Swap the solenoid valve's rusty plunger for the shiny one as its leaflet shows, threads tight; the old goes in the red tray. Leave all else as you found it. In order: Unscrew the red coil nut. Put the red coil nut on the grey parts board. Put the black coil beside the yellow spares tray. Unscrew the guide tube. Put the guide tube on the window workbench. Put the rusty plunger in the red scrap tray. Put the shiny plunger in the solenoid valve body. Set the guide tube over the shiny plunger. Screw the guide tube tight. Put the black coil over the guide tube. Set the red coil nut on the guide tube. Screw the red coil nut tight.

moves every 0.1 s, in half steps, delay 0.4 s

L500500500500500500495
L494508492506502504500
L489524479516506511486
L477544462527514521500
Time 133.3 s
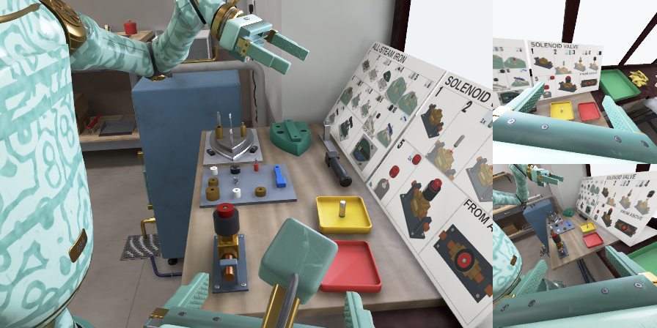C526 R504558309517536592598503481110e428561242 L522535423583543465462499408110e441546494

L463562446538520532488
L452572436543526538500
L447574434544530540490
L442572438542530541500
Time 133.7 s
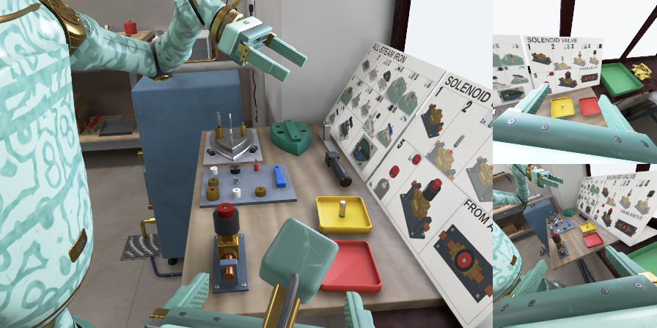C526 R504558309517536592598503481110e428561242 L521539420579551466459504409093e443546493

L440568441537530540489
L436566443535532541500
L434566444534534544492
L435564450531532546500
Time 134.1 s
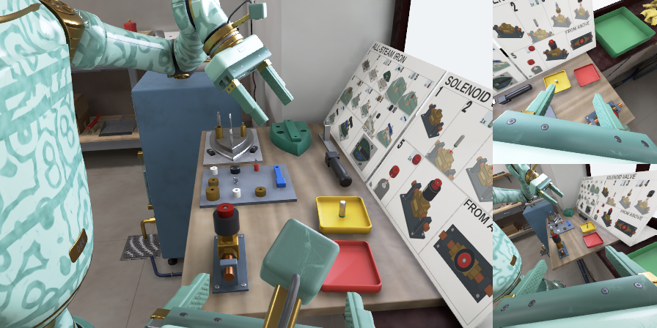C526 R504558309517536592598503481110e428561242 L512553408559576472442516420071e459543485

L439558455525530543497
R498498501 L450546465519524533500e530508443
L464530478511516521500
L480514489505508511500
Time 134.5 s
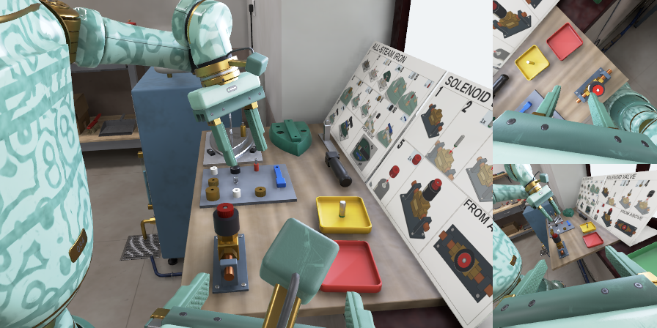C526 R504558309517536592598503481110e428561242 L497570394523597489418513444052e474539471

hold
L498500501
hold
hold
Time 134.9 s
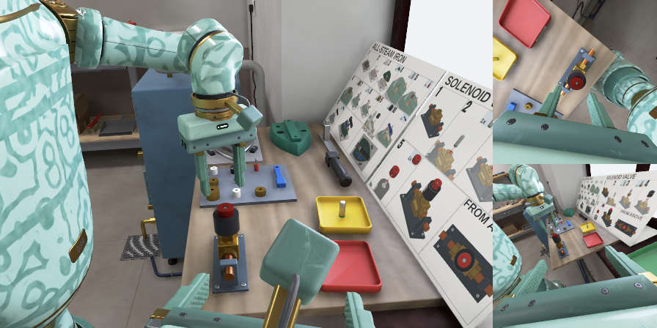C526 R504558309517536592598503481110e428561242 L488579388501600500409501459049e481540459

L500500500
L502508495
L505518491501498502491
L506532493
L504540494500500500492
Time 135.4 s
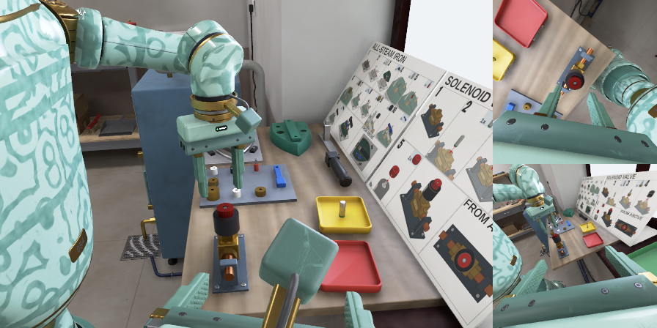C526 R504558309517536592598503481110e428561242 L487579388500600500409500459049e481540458

L503532497
L500518500
L500510500
hold
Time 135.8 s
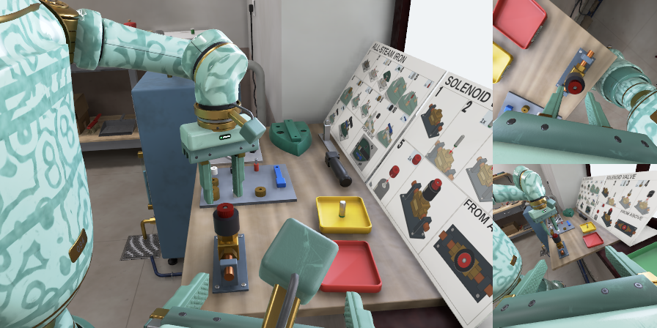C526 R504558308517536592598503481110e428561242 L488583386499600500409499458040e481543456

hold
L498500501500500500460
hold
hold
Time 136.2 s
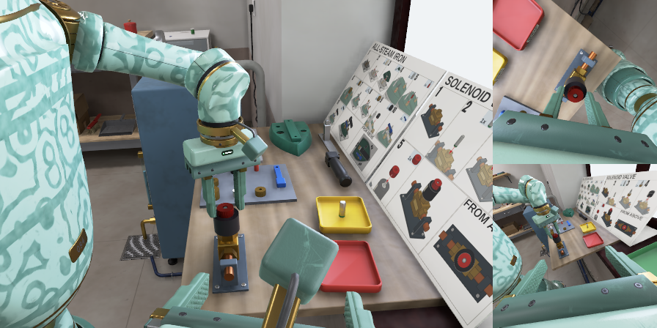C526 R504558309517536592598503481110e428561242 L489589386500600500409500459039e479547456

hold
hold
hold
L500498500500454500500
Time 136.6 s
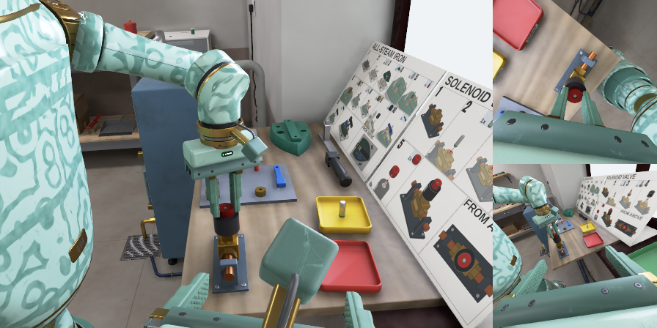C526 R504558308517536592598503481110e428561242 L489589386499600500409500459025e479547456

L500498500500408500500e507480506
L500498500502392499500
L500498500503390501500
L501498502503390501500
L501500502503392501500e505474502
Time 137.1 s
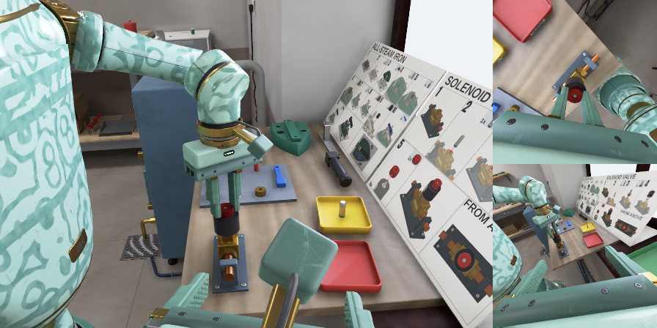C526 R504558309517536592598503481110e428561242 L489589386499600500415499447025e479546456

L501500502503390501500
L501500502503390501500
L501500502503392501500
L501500502503390501500e508474499
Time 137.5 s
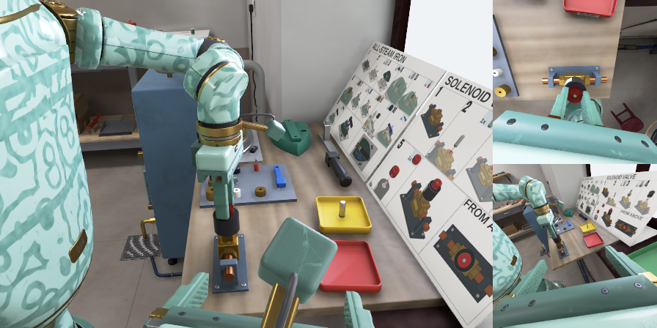C526 R504558309517536592598503481110e428561242 L489589386500600499491499400025e481540458

L501500502503390501500
L501500502503390501500
L501500502503390503500
L501500502503390503500
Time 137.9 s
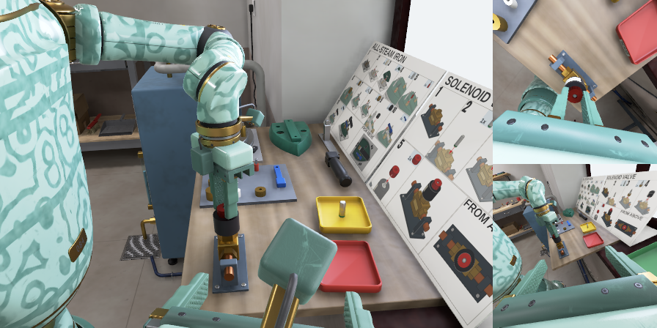C526 R504558309517536592598503481110e427561242 L489589386500600499567499426025e482534458

L501498502503390501500e505476496
L501498502501390502500
L501500502501390502500
L501500502502390504500
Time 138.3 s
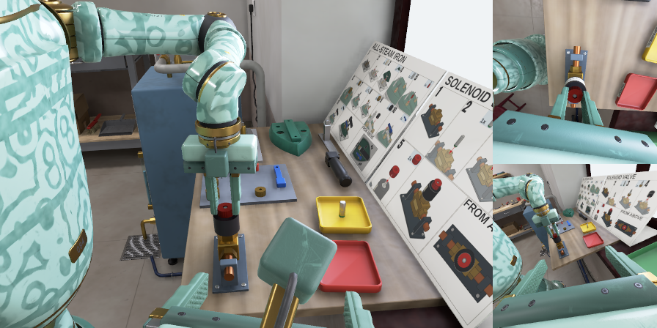C526 R504558309517536592598503481110e428561242 L489589386501600499600499500025e484528458

L501500502502390504500
L501500502501390502500
L501500502501390502500
L501500502503394501500e502478490
